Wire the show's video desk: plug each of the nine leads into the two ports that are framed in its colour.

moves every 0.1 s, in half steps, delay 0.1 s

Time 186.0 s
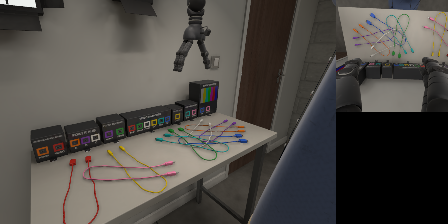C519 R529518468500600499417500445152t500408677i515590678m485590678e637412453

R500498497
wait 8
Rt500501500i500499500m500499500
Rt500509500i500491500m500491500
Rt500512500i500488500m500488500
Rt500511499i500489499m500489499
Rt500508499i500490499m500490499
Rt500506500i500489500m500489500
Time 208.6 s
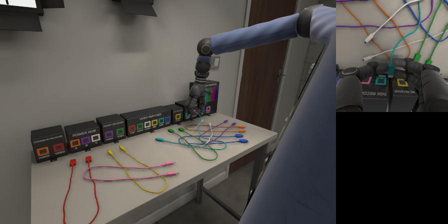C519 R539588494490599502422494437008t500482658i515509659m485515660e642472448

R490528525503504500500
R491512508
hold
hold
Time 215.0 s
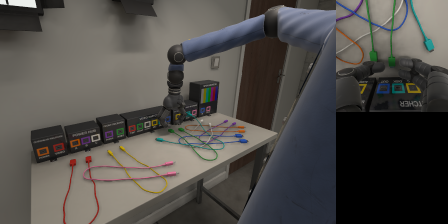C519 R505595471495599509413500450031t500472659i515526660m485527660e610471454

R502524497502486501500
R502536497500484500500
R501538498500486500500t500503500i500497500m500496500
R498528496500488500500t500503499i500497499m500497499
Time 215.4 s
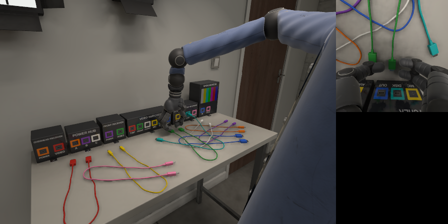C519 R505600471494599509417500444031t500472659i515526660m485527660e611474455

R495512493500490500500t500502500i500497500m500497500
R493500492502490501500t500503499i500497499m500497499
R493502492502490501500t500508496i500493497m500493497e494500501
R493504492500490500500t500513494i500490496m500489496
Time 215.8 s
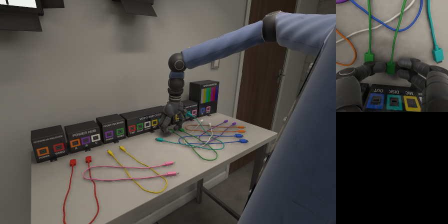C519 R504603471494599508422500437025t500475658i515522660m485523660e610476455

R492504491500490500500t500498502i500502501m500502501
R493502492499490502500t500494504
R495500493499490502500t500493504i500506503m500505503
R497502495500490500500t500495502m500502501
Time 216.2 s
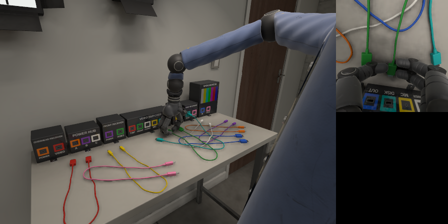C519 R503604470493599508427500432019t500478658i515520659m485521659e608475455

R495504493500492500500t500497501
Ri500502501
hold
Rt500506501i500497502m500495500
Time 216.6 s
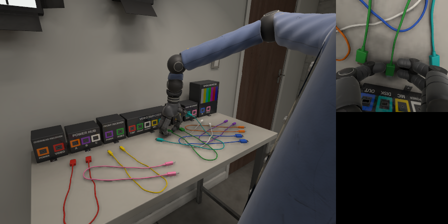C519 R502605469493599507431500428025t500474659i515520659m485523660e608475456

Rt500506500
Rt500505500i500497501m500495500
Rt500500499i500496501m500495500
Rt500498500m500500499
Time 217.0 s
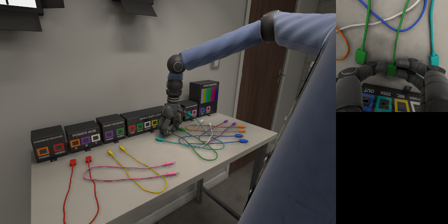C519 R502605469492599507431500428016t500479659i515517659m485519660e608475456

Ri500497501m500501499
Ri500497502
Ri500497502
Ri500497501
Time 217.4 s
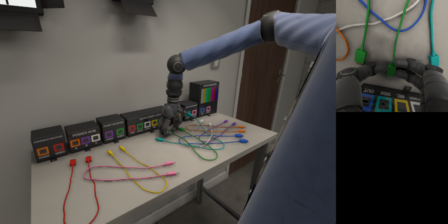C519 R502605469492599507431500428016t500478658i515513658m485519660e608476456

Rt500503499i500500501m500498499
Rt500509497i500497499m500494498
Rt500514493i500493496m500490495
Rt500514493i500491496m500488495
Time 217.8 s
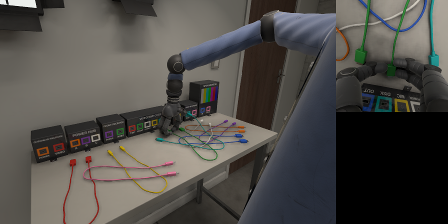C519 R502605469492599507431500428013t500479658i515512658m485518659e608476456

Ri500490496
Rt500513493
Rt500514493
hold
R501494498
R501482498
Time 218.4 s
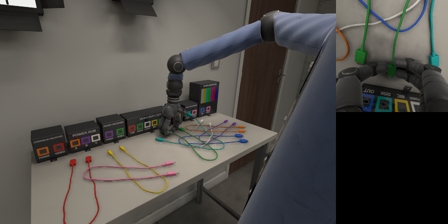C519 R502605469492599507431500428011t500481658i515511658m485518660e608476456

R500466497t500513493
R501450496t500510495i500493497m500490496
R501448496e508476493
R500454497e505478494
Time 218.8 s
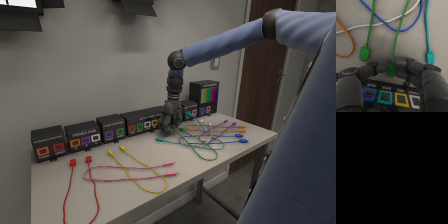C519 R502600469492599507431500428011t500481658i515511659m485518660e609473455

R498468499e498484496
Re500498500
hold
hold
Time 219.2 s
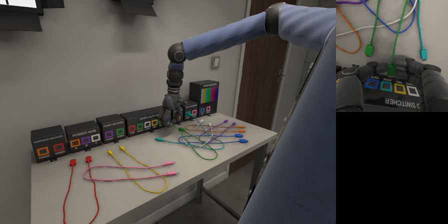C519 R502593469492599507431500428011t500481658i515512659m485518660e610469454

hold
R485482486
R470470474500502500500
R443462456497506500500
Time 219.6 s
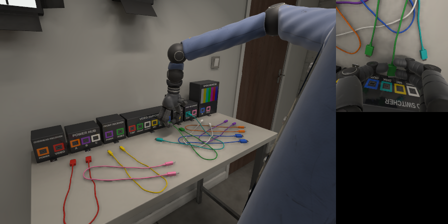C519 R501592468492599507430500428011t500481658i515512659m485518660e609469454

R422466441493510502500e439488500
R408482433491514505500e428500502
R406502439489514507500t500511494i500492496e428516504
R417524460491512505500
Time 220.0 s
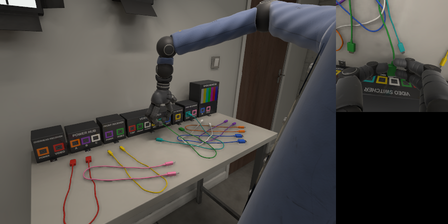C519 R487586458491599504426496433011t500481658i515512659m485518660e597466454

R431534487492510504500t500513494i500491496m500488495
R456536504t500511494i500492496m500490495
R476526511m500490496
R491510508500500503500t500511494
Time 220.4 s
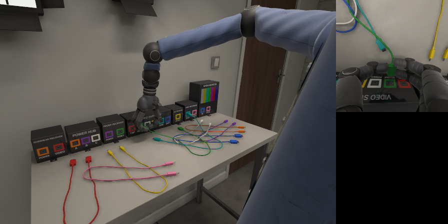C519 R472593453489599499421491439011t500481659i515511659m485518660e585472454

hold
R500498497
hold
hold
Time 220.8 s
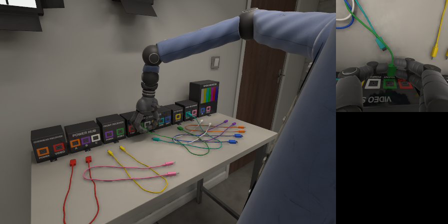C519 R471595455488599499421490439011t500481659i515511659m485518661e584473455

hold
R493496505501502498500
R490494513502504497500
R488496516504504495500
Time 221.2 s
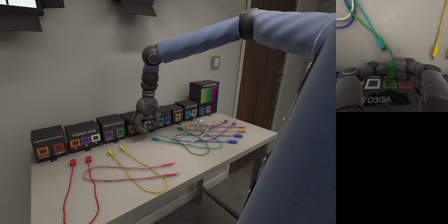C519 R471595455488599499421490439011t500481659i515511659m485518661e583473455

R488498516504504495500
R490500513
R491500508
R494498508
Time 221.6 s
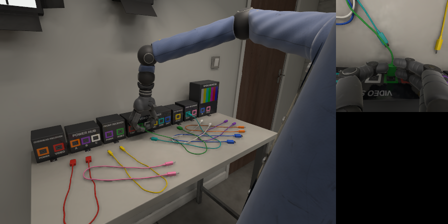C519 R468595459491600501419493441011t500481659i515511659m485518661e579473454

R492496507t500512494i500491496m500489495e491498498
Rt500514493i500490495m500487494
Rt500515492i500489495
hold
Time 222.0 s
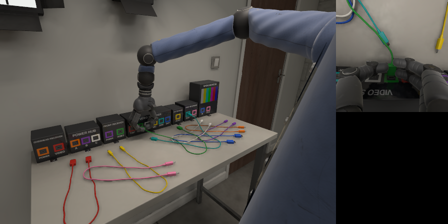C519 R468595459491600501419494441011t500481659i515511659m485518661e578472454

Rm500486494
Rm500486493
R498496499
R503496492
R505492491
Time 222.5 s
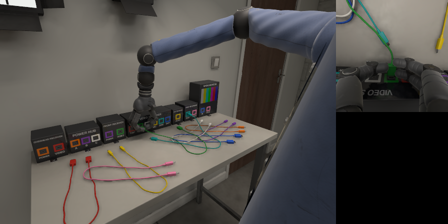C519 R468595459491600502419494441011t500481659i515511659m485518661e578472454

R505486491
R500490497
R495500503
R493502505
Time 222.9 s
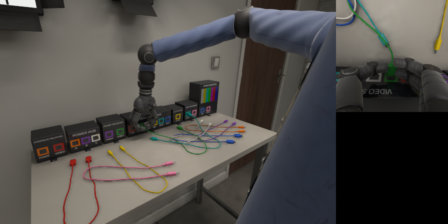C519 R468594459491600502419493441011t500481659i515511660m485518661e579472454

R495498503
hold
R497496500
hold
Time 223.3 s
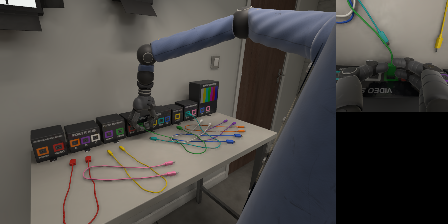C519 R468595460491600501419493441011t500481659i515511660m485518661e578472454

hold
R495496503t500521487i500484491m500481490
R491496508t500524484i500482489m500479488
R490496510t500525484i500482489m500478488
R490494513i500482489
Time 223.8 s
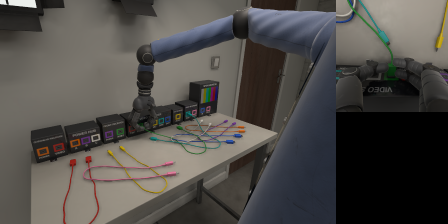C519 R467595460491600501419494441010t500481659i515510659m485518660e577472454

R489492514t500525483
hold
R493496509
R493500509
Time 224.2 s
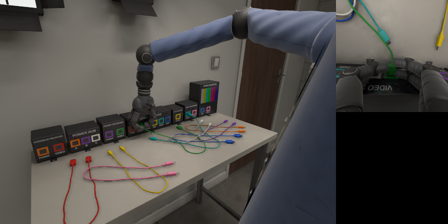C519 R467595461491600501419494441010t500482659i515510659m485518661e577473454

R495500503
R497496500
hold
R497496500
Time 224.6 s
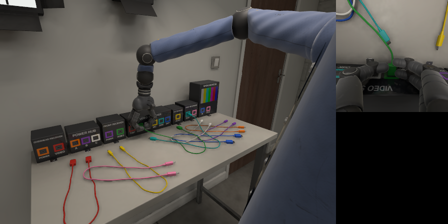C519 R467595461491600502419493441010t500482659i515510659m485518661e577473454

hold
R497496500
hold
Rt500518488i500489493m500484491
Rt500505496i500502498m500496497
Rt500495500i500512501m500504500
Rt500494500i500513501m500505499
Rt500494500i500511502m500505500
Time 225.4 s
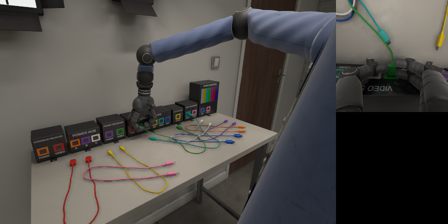C519 R467595461491600502420493441014t500480659i515514659m485519660e577473454

Rt500497500i500504501
Rt500499500i500501500m500504501
R500492497t500498500i500502500m500507501
R502478494
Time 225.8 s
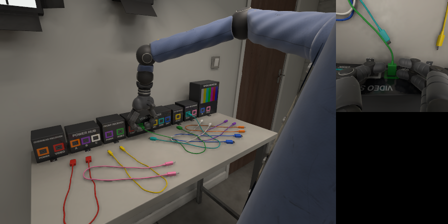C519 R467595461491600501420493441026t500475659i515523660m485522660e577473454

R508462486500500500500t500501500i500501500m500504500e511478496
R526454464500496500500t500501500i500499500m500501500
R542460444501488498500m500497500
R548484449504468498500
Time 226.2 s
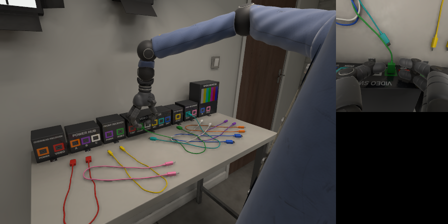C519 R469589458491600501420493440029t500474659i515525660m485528660e581468453

R543510468505450497500m500497500e530492501
R536526483507444498500e522498502
R529526489506446499500e519502502
R527522491506452499500
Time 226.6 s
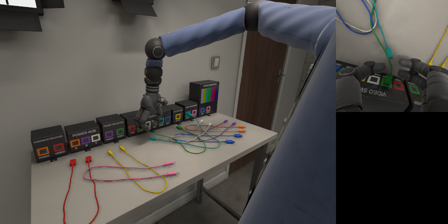C519 R478589451491600503442497419027t500474659i515524660m485524660e588466453

R522516492504460501500
R516512492503472500500
R509508495503482500500
hold
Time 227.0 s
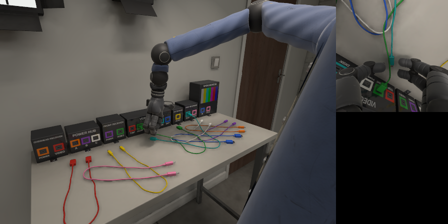C519 R483594450490599503468500405027t500474659i515524660m485524660e592466454

R501498498500498500500
hold
hold
R493504479
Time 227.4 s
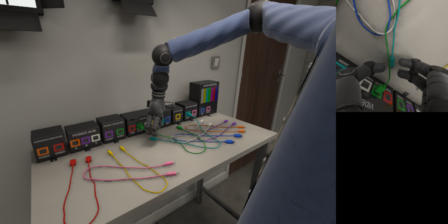C519 R484595450490599503472500404027t500474659i515524660m485524660e592466454

R487512465
R487526467500502500500
R492532484
R502526504e499518504
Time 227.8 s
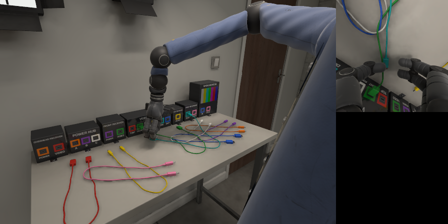C519 R482598445490599503472500404027t500474659i515524660m485524660e589468454

R508512522e506508502
R510508526
R507512521
R504518511
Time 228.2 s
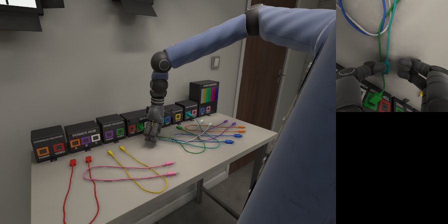C519 R483602449490599503471500404027t500475658i515524660m485524660e590470455

R500520503t500498502
R500518497t500500503i500496500m500496500
Ri500495500m500495500
Ri500495500m500495500
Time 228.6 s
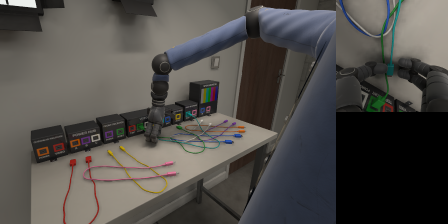C519 R483604450490599503471500404021t500479653i515523660m485523660e590472455

Ri500495500m500495500
Rt500498506i500495500m500495500
Ri500495500m500495500
Rt500493506i500495500m500495500
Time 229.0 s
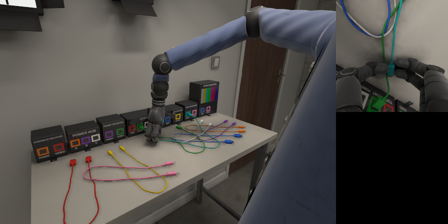C519 R483604451490599504471500404013t500481653i515516660m485517660e590472455

Ri500495500m500495500
Ri500495500m500500499
Ri500495500m500501500
Ri500495500
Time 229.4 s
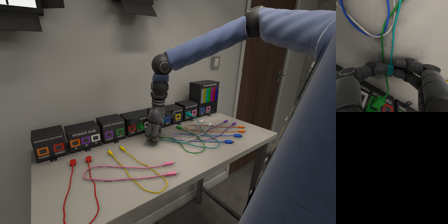C519 R483604450490599504471500404010t500479653i515511660m485513660e590472455

Ri500495500m500501500
Rt500497506i500499499m500499500
Rt500500505i500498498m500497499
hold
Ri500497498m500497499
Rt500500505i500496498
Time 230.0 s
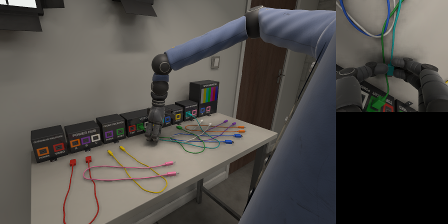C519 R483604451490599504471500404008t500480653i515508661m485514660e590472455

Rt500500505i500495498m500496499
Rt500500504m500496498
hold
R501508496t500500504i500494497m500495498
R501490493500496500500
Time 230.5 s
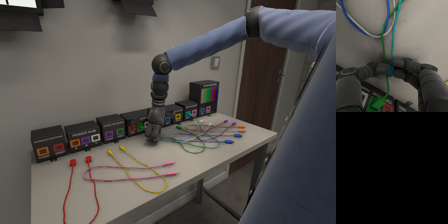C519 R483604450490599504471500404004t500483652i515507661m485513660e590472455

R497472488500490500500t500502503i500493496m500494497
R493470474500474500500t500504501i500493496m500494498
R490478461500458500500t500505499i500495498m500495498e489480494
R491498460500458500500t500505499i500496499m500495499
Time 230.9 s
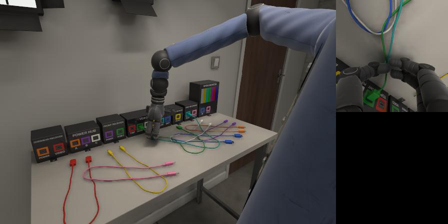C519 R482600447489599502484501401000t500485655i515500657m485506657e590470454

R492510468500468500500t500505499i500496499m500496499
R495510483498484499500t500505499m500496500
Rt500505498i500496498m500496499
R500498497500500500500t500506498m500496499
